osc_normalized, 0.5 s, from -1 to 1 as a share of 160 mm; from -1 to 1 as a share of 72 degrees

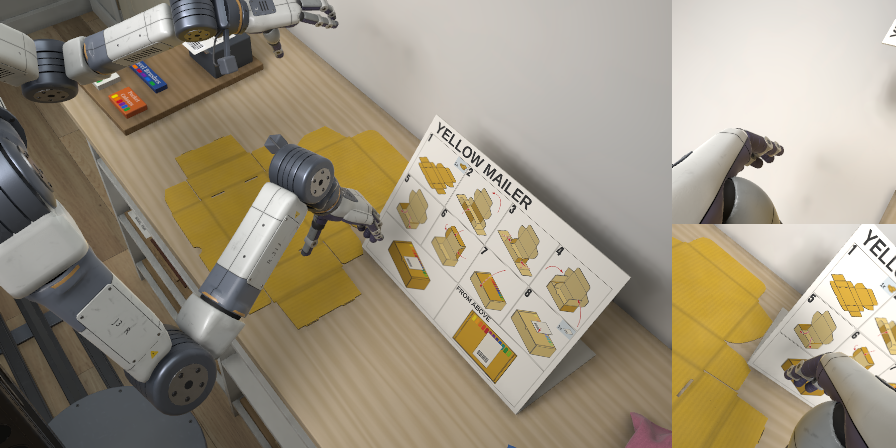R 507 -221 1003, -17 1 -98, 98 -6 -17, 96, tips 15 -12 123, 21 106 124, 4 106 125, -13 107 122, -28 104 102. L 667 89 1165, 62 10 -78, -73 43 -53, 96, tips 15 12 123, 21 -106 124, 4 -106 125, -13 -107 122, -28 -104 102. Base. Camera 72 -798 1907, 38 51 -77, 80 -60 0

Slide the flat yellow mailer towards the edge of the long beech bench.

[0.000, 0.000, 0.000, 0.000, 0.000, 0.000, -1.00, 0.000, 0.000, 0.000, 0.000, 0.000, 0.000, 0.000, 0.000, 0.000, 0.000, 0.000, 0.000, 0.000, 0.000, 0.000, -0.493, 0.512, -0.695, -0.119, 0.419, 0.190, -1.00, 0.000, 0.000, 0.000, 0.000, 0.000, 0.000, 0.000, 0.000, 0.000, 0.000, 0.000, 0.000, 0.000, 0.000, 0.000, 0.000, 0.000, 0.000]
